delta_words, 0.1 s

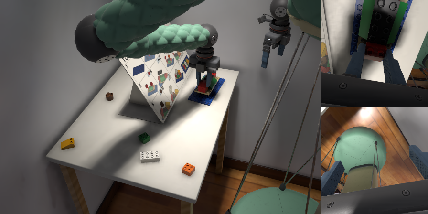R 406 696 1092, 0 100 0, 70 0 71, 110. L 136 778 1063, 0 100 0, 89 0 -46, 30. Base. Camera 1548, -3 65 76, 100 5 0

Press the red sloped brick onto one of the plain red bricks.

R left 1 away 1 L down 4 tipaway 0 close 30 B500500500
